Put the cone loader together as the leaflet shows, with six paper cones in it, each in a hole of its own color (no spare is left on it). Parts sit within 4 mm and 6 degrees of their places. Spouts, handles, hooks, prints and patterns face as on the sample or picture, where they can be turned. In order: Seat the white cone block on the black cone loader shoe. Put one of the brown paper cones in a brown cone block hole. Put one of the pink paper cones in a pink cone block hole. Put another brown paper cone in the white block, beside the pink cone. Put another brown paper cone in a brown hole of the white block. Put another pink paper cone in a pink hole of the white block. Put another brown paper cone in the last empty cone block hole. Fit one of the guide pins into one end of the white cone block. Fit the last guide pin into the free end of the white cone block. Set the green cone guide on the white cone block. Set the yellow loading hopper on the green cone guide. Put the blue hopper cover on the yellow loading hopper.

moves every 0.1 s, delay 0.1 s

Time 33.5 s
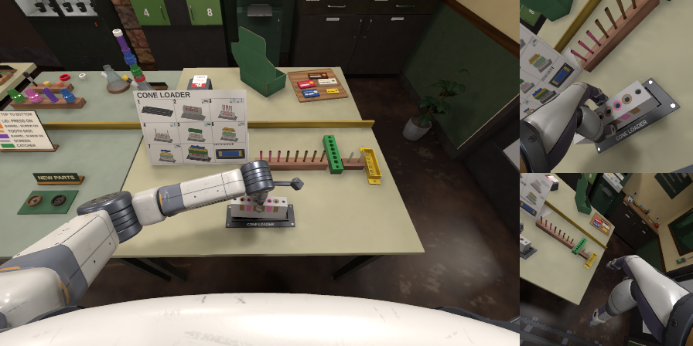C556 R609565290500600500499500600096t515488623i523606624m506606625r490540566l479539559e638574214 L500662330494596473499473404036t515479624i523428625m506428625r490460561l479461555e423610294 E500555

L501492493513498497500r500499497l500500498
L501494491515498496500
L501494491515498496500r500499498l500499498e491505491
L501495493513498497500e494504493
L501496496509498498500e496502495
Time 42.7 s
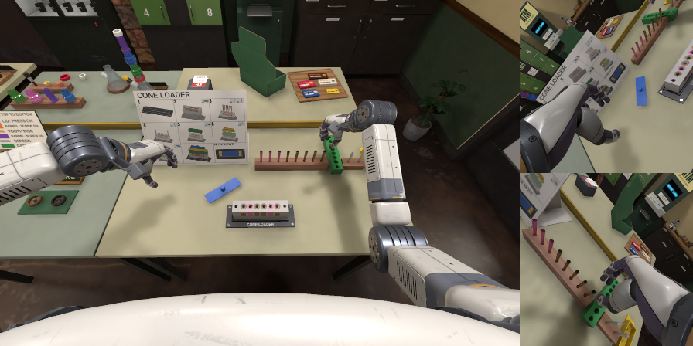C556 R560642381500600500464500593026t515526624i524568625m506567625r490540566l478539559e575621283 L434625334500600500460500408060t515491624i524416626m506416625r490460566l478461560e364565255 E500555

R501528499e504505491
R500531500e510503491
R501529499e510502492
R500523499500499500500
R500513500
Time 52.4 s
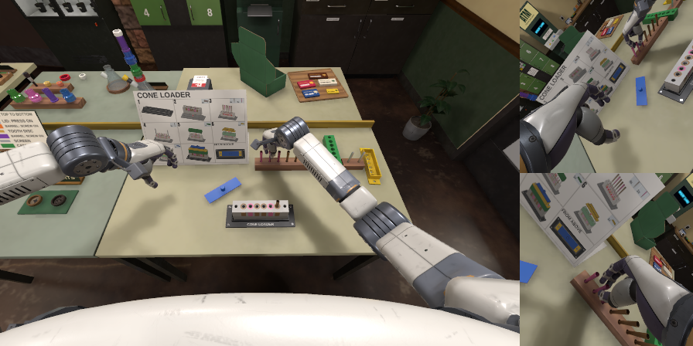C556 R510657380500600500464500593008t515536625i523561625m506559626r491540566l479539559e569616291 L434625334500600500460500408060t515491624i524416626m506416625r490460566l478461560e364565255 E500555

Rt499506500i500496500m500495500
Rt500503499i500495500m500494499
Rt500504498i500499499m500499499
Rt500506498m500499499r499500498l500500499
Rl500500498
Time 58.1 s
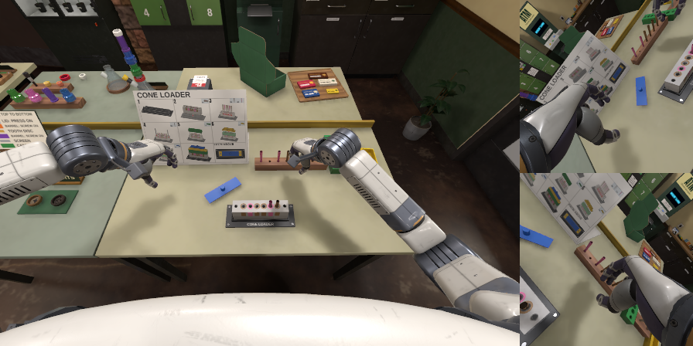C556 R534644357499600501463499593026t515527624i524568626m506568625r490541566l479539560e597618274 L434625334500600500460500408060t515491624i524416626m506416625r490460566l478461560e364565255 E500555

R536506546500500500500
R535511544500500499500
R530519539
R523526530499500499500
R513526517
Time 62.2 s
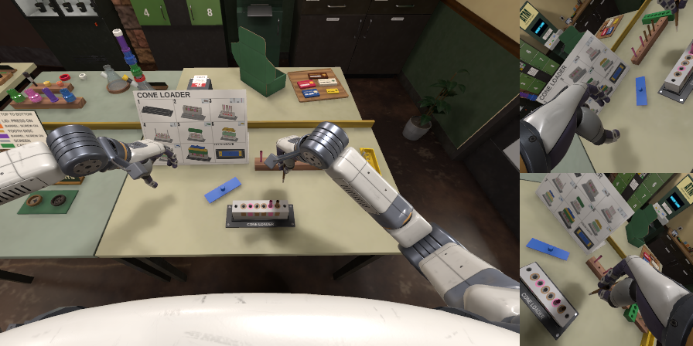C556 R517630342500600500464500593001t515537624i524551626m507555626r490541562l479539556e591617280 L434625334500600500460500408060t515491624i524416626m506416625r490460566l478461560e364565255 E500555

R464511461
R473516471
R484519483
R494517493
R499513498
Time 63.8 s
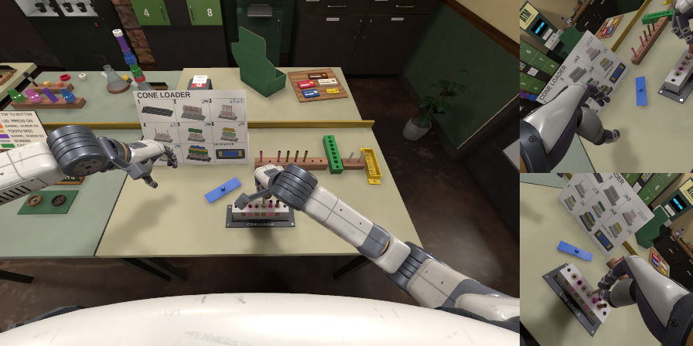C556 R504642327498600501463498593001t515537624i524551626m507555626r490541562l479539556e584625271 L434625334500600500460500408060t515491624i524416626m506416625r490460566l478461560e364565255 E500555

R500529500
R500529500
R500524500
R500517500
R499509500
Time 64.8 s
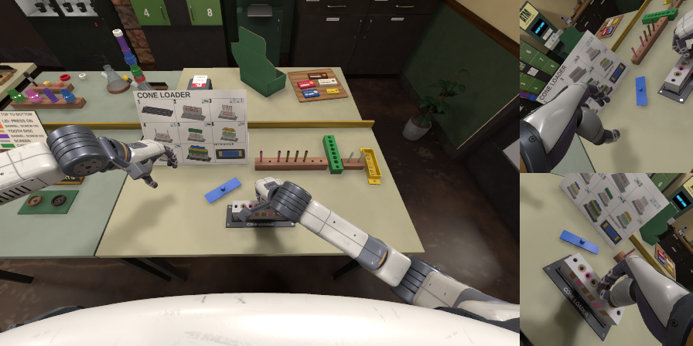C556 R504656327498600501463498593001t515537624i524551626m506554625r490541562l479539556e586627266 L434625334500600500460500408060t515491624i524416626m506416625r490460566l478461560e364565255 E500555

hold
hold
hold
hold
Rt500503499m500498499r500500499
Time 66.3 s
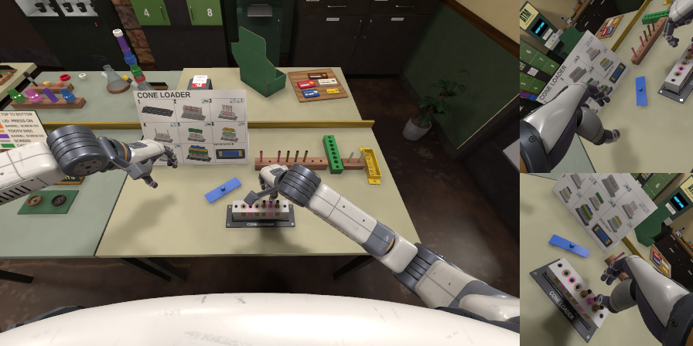C556 R511646336499600501463499593027t515526625i524569626m507567625r490540565l479539559e590622274 L434625334500600500460500408060t515491624i524416626m506416625r490460566l478461560e364565255 E500555

R535498545
R535498546
R535499546
R535500546
R536501546
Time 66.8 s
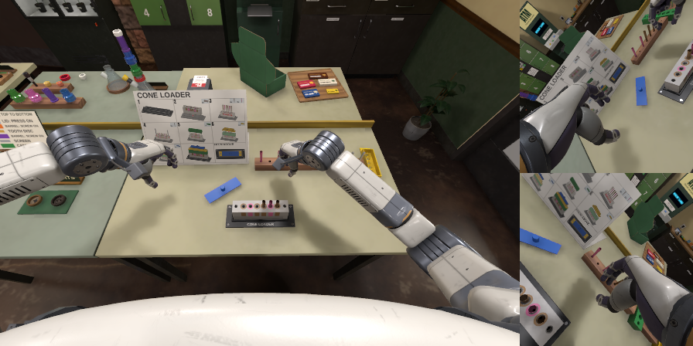C556 R525645356499600500463499593026t515526625i524568625m507567625r490540566l479539559e595616279 L434625334500600500460500408060t515491624i524416626m506416625r490460566l478461560e364565255 E500555

R535504545
R534508543500501499500
R528517536
R520524527
R511525515
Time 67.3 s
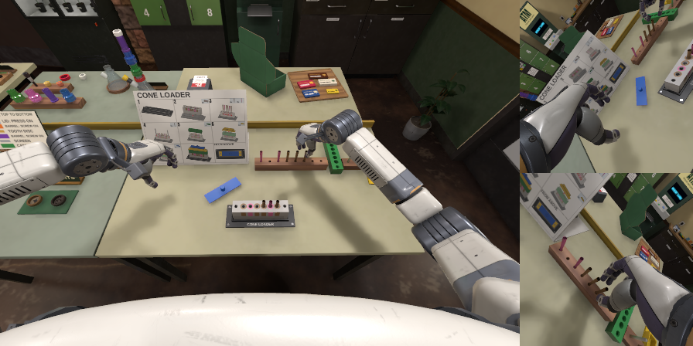C556 R542649378500600500464500593026t515526625i524568625m507567625r490540566l479539559e595610287 L434625334500600500460500408060t515491624i524416626m506416625r490460566l478461560e364565255 E500555

R505521506
R501514501
R500509499
hold
hold
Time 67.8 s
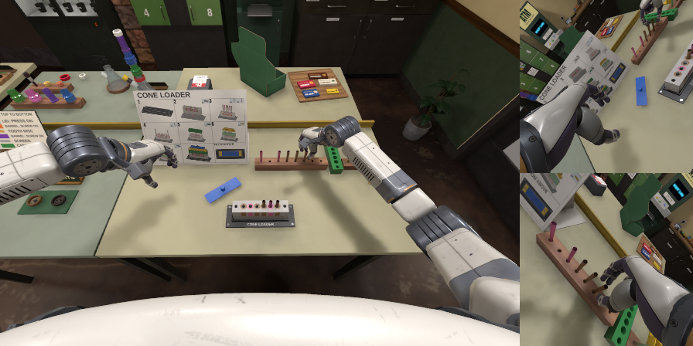C556 R544657381500600500464500593026t515526625i524568625m507567625r490540566l479539559e594611287 L434625334500600500460500408060t515491624i524416626m506416625r490460566l478461560e364565255 E500555

hold
Rt500506500i500496500m500495500
hold
Rt500506500i500496500m500495500
Rt500506500i500495500m500495500
Rt500506500m500495500
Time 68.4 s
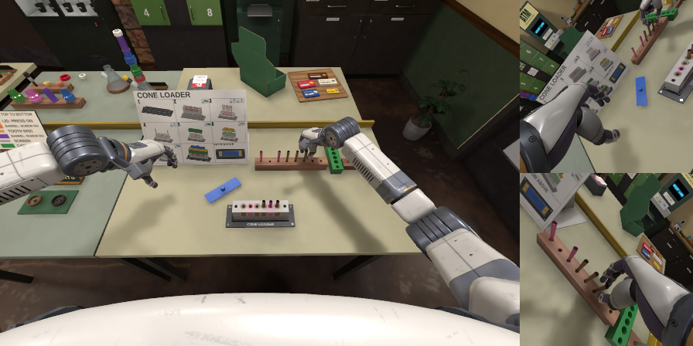C556 R544657380500600500464500593015t515532625i524563625m507562625r490540566l479539559e594611286 L434625334500600500460500408060t515491624i524416626m506416625r490460566l478461560e364565255 E500555

Rt500506500i500495500m500494500
Rt500506500i500495500m500494500
Rt500506500i500495500m500494500
Rt500503499i500499500m500499499
Rt500506498i499499499m500499499r500500499l500500499
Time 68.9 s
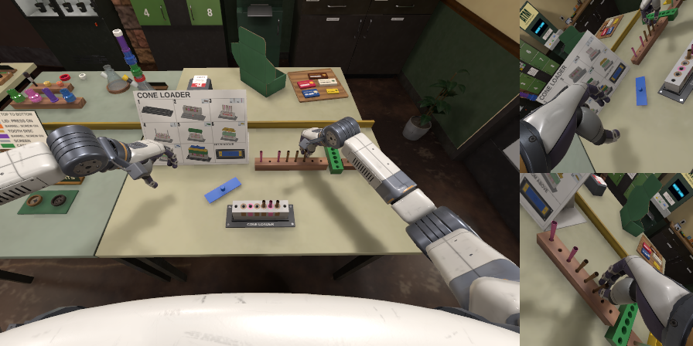C556 R544657380500600500464500593001t515539626i524557626m507554626r490540566l479539559e594611286 L434625334500600500460500408060t515491624i524416626m506416625r490460566l478461560e364565255 E500555

R500499500r500500498l500500498
R500492500t500506498i499496499m499497499r500500497
R500481500l501501498
R500466500
R499455499e510485509
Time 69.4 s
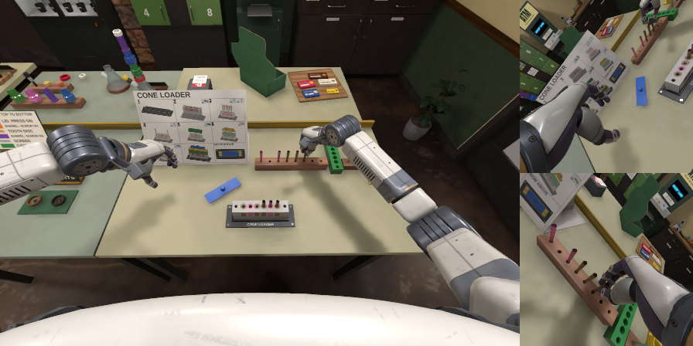C556 R544653380500600500464500593000t515541625i524558626m506553625r490540563l479540557e595609287 L434625334500600500460500408060t515491624i524416626m506416625r490460566l478461560e364565255 E500555

R493449492
R485451483
R475462472t502504499r500501499l500500499
R468474463
R463488457
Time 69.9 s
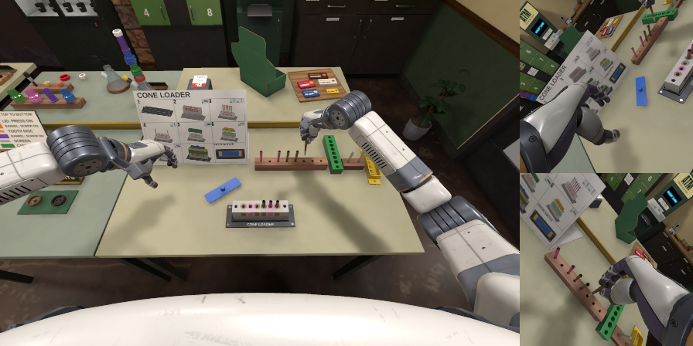C556 R539633375500600501464499593000t514541624i524558626m506553625r490541562l479540556e598605289 L434625334500600500460500408060t515491624i524416626m506416625r490460566l478461560e364565255 E500555

R461495455
R461499456
R461500455t501505499m501500500
R461500455
R461500454
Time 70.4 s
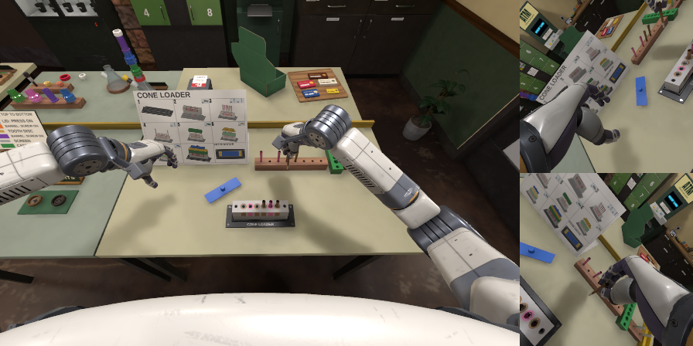C556 R522629354500600501464499593000t515540625i524558626m506553625r490541562l479540556e594611286 L434625334500600500460500408060t515491624i524416626m506416625r490460566l478461560e364565255 E500555

R461501455
R462503456
R465509460
R470515466
R480518477
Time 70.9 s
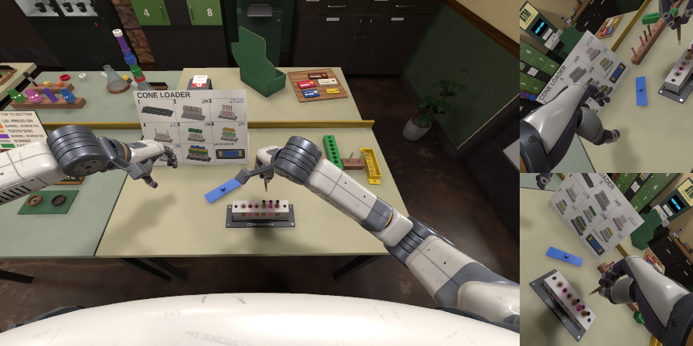C556 R504631333500600501464499593000t515541625i524558626m507553625r490541562l479540556e583619283 L434625334500600500460500408060t515491624i524416626m506416625r490460566l478461560e364565255 E500555

R490518488
R497514497e503502496
R500510500
hold
R500502500
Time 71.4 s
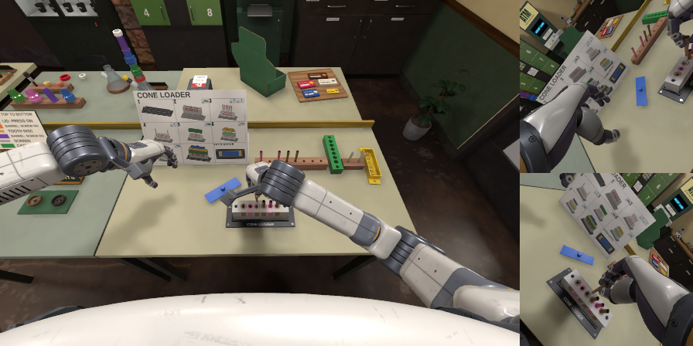C556 R499638327500600500464500593000t515541625i524558626m507553625r490541562l479540556e581622280 L434625334500600500460500408060t515491624i524416626m506416625r490460566l478461560e364565255 E500555

hold
hold
hold
R503502499502500504500
R504504497504500507500
R504505497
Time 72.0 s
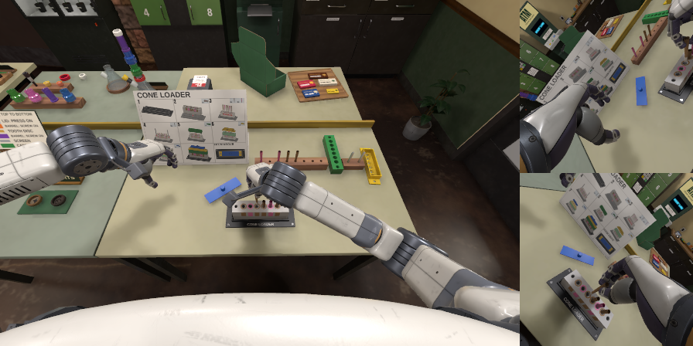C556 R499639326496600502464496593000t515541625i524558626m507553625r490541562l479540556e584622277 L434625334500600500460500408060t515491624i524416626m506416625r490460566l478461560e364565255 E500555

R502505498502500503500
R500508500
R500513500
R500520500
R500525500
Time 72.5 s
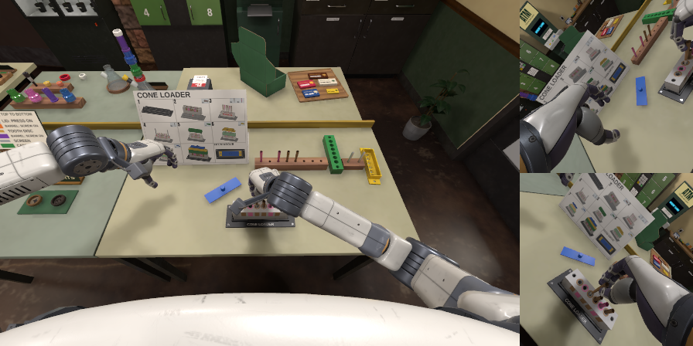C556 R500644326493600504464494593000t515541625i524558626m507553625r490541562l479540556e586623273 L434625334500600500460500408060t515491624i524416626m506416625r490460566l478461560e364565255 E500555

R500528500
R500527500
R500522500
R500516500
R500508500
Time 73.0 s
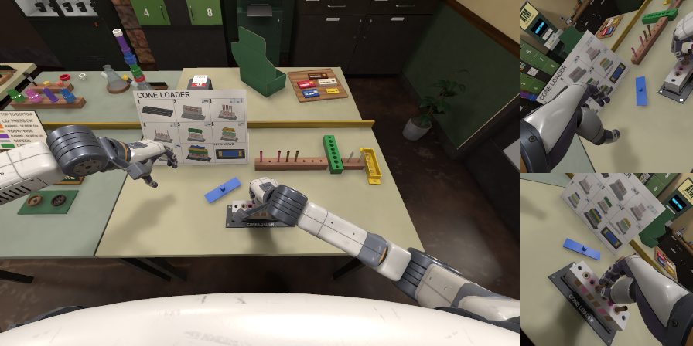C556 R499655326493600504464494593000t515541625i524558626m507553625r490541562l479540556e587625269 L434625334500600500460500408060t515491624i524416626m506416625r490460566l478461560e364565255 E500555

hold
hold
hold
hold
hold
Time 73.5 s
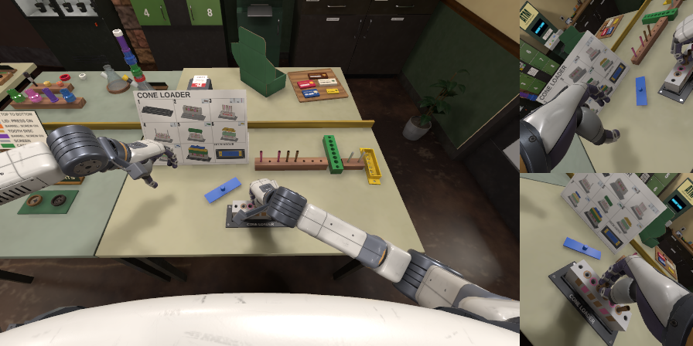C556 R499656326493600504464493593000t515541625i524558626m507553625r490541562l479540556e587625269 L434625334500600500460500408060t515491624i524416626m506416625r490460566l478461560e364565255 E500555

hold
R500501500t501502499i500498499
R500500500t500501500i500499500
Rt500498500i500502500m500502500
R500498500t500496500i500504500m500505500
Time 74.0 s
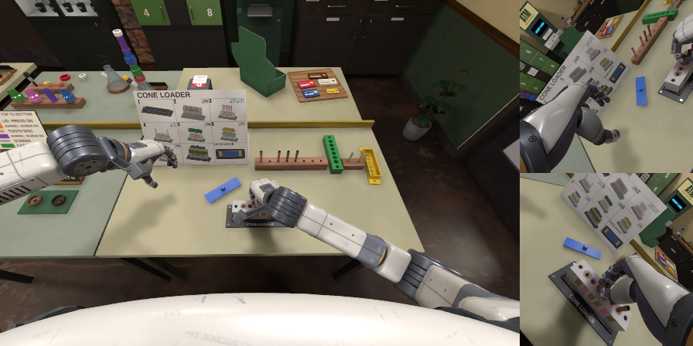C556 R500656326493600504464494593001t515540625i524559626m507553625r490541562l479540556e587625269 L434625334500600500460500408060t515491624i524416626m506416625r490460566l478461560e364565255 E500555

R500492500t500488499i499510499m500511500r500500501l500500501
R500483502t500487499i499512499m500514500r500500502l500500502
R500474510499500499500t500490500i500505500m500509500r500499503e497492518
R501469522t500496500r499500502l500500502
R502474538499500498500r499500502
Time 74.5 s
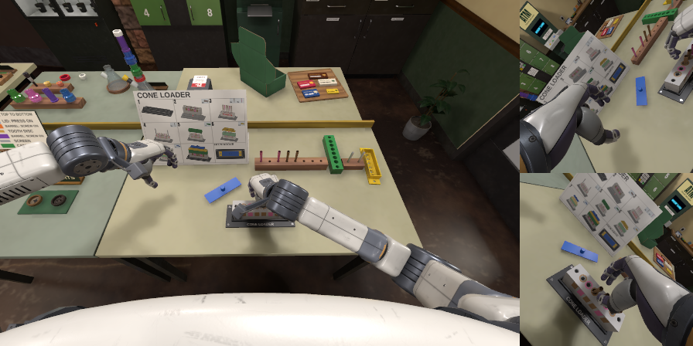C556 R500647330494600503464495593027t515526624i524569626m507568625r490541564l479540558e586623274 L434625334500600500460500408060t515491624i524416626m506416625r490460566l478461560e364565256 E500555

R502484550499500498500
R502493556499500498500i500499500r500499501l500499501
R503498557499500499500
R503502557499500499500
R504505556
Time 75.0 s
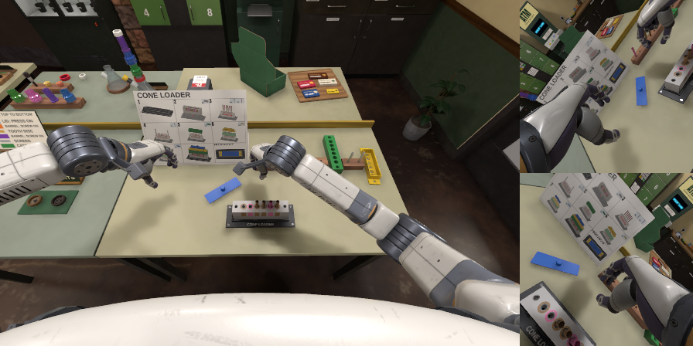C556 R501643352497600501464497593026t515526624i524567626m507568625r490540566l478539559e581618286 L434625334500600500460500408060t515491624i524416626m506416625r490460566l478461560e364565255 E500555

R503508556500500499500l501500500
R503513554500500498500e483483524
R502520546500500498500
R502526535500500498500
R501527518
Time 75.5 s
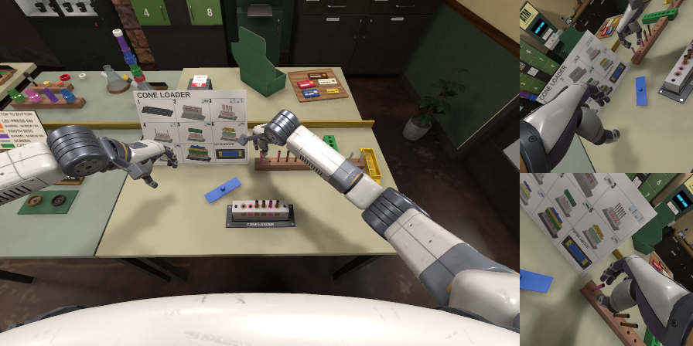C556 R502649376499600500464500593026t515526624i524567626m507568625r490540566l479539559e573610297 L434625334500600500460500408060t515491624i524416626m506416625r490460566l478461560e364565255 E500555

R500522507
R500515500
R500509500
R500504500
hold
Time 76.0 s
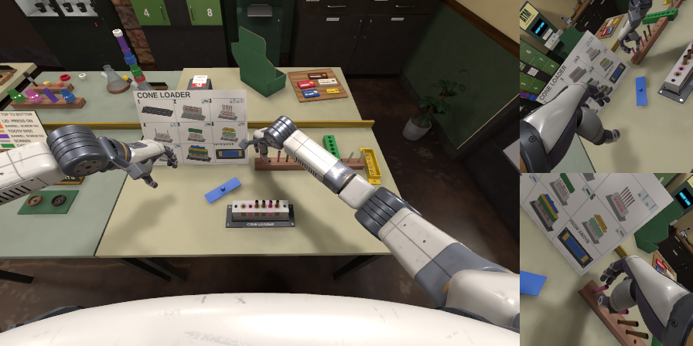C556 R502657380500600500464500593026t515526624i524567626m507568625r490540566l479539559e569610298 L434625334500600500460500408060t515491624i524416626m506416625r490460566l478461560e364565255 E500555

hold
hold
Rt500505500i500494500m500495500
hold
Rt500505500i500493500m500495500
Rt500504500i500493500m500495500
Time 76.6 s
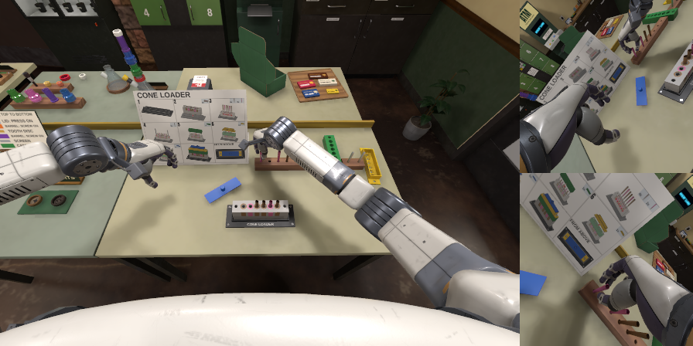C556 R502657379500600500464500593016t515531624i524561626m507563625r490540566l479539559e569611297 L434625334500600500460500408060t515491624i524416626m506416625r490460566l478461560e364565255 E500555

Rt500504500i500493500m500495500
Rt500504500i499493499m500495500
Rt500504500i499494499m500495500
Rt500504500m500495500
Rm500495500
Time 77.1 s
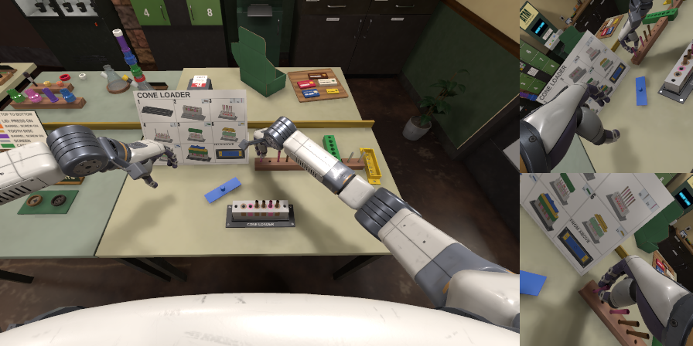C556 R502657380500600500464500593002t515536625i523552625m507556626r490540566l479539559e569611297 L434625334500600500460500408060t515491624i524416626m506416625r490460566l478461560e364565255 E500555

Rt500504499m499499499
R500495500r500501498l500500498
R500486500r500500497
R500471500t500504499i500498500m500496499r500500497l500500498
R500456499r500501498l500501498
